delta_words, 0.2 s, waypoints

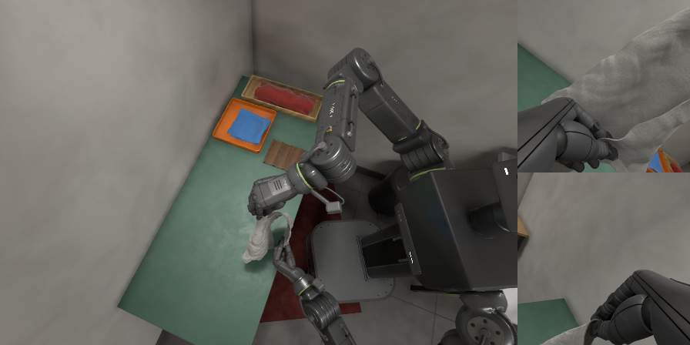R -1 561 136, -29 93 -24, -92 -34 -20, 0, tips 12 32 105, 17 41 105, 4 40 106, -10 39 103, -23 40 92. L 73 783 112, 6 18 98, 99 -17 -3, 0, tips 14 -35 106, 19 -43 106, 5 -40 106, -10 -38 102, -24 -40 92. Base. Camera 1783, 0 92 39, 100 1 0

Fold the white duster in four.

R down 1 away 1 tipaway 0t503525489i499487494m499493496r500500500l500500500 L near 1 tipaway 0t501473489i497516493m500507496r500500500l500500500 B500500500
